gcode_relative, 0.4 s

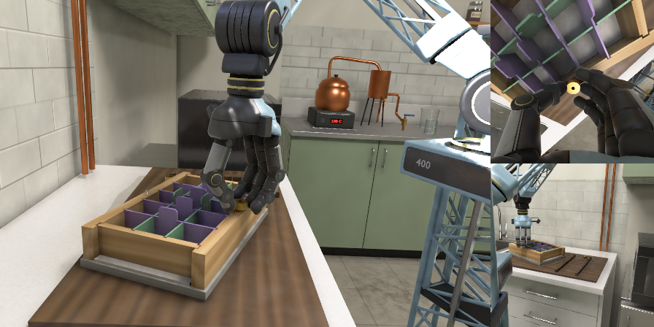R 615 -67 109, 0 -1 -100, -98 -18 1, 22, tips 0 -22 175, 30 13 176, 0 24 179, -30 15 176. Camera 865 461 331, -42 -87 -26, -90 42 6

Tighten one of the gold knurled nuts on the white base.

G91 G1 X-0.1 Y-0.8 Z0.1 A0.1 B-0.3 C-41.6 S7.8
